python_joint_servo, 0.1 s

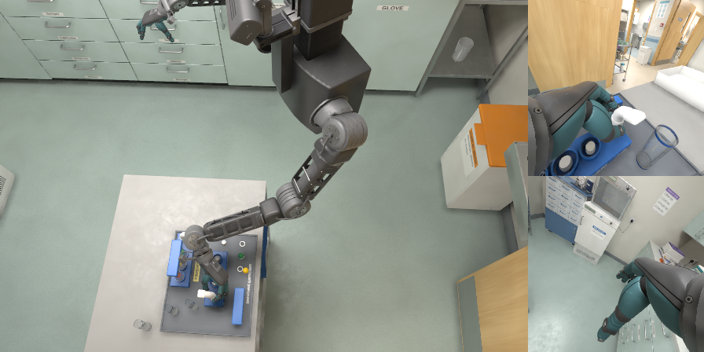R joints -40 50 60 134 50 -87 41, 349 -542 342, 6 1 -100, 80 -60 5, 96, tips 15 -12 123, 21 106 124, 4 106 125, -13 107 122. L joints 27 5 -14 64 -43 -97 151, 601 379 80, 50 42 -75, 63 -77 -1, 16, tips 16 -31 124, 25 -60 125, 6 -64 124, -10 -43 56. Torso joints 511. Camera 511 697 1570, -18 -38 -91, -88 48 -3
right.servo_j([-0.700, 0.870, 1.048, 2.347, 0.869, -1.524, 0.709])
right.gripper.move(0.096)
right.move_thumb(0.015, -0.012, 0.123)
right.move_index(0.021, 0.106, 0.124)
right.move_middle(0.004, 0.106, 0.125)
right.move_ring(-0.013, 0.107, 0.122)
left.servo_j([0.469, 0.081, -0.244, 1.120, -0.746, -1.691, 2.630])
left.gripper.move(0.016)
left.move_thumb(0.016, -0.031, 0.124)
left.move_index(0.025, -0.060, 0.125)
left.move_middle(0.006, -0.064, 0.124)
left.move_ring(-0.010, -0.043, 0.056)
torso.move(0.511)

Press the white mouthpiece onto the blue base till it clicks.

right.servo_j([-0.700, 0.870, 1.049, 2.347, 0.870, -1.524, 0.708])
left.servo_j([0.460, 0.085, -0.249, 1.127, -0.742, -1.680, 2.620])
left.gripper.move(0.002)
left.move_thumb(0.019, -0.059, 0.113)
left.move_index(0.021, -0.045, 0.119)
left.move_middle(0.006, -0.050, 0.118)
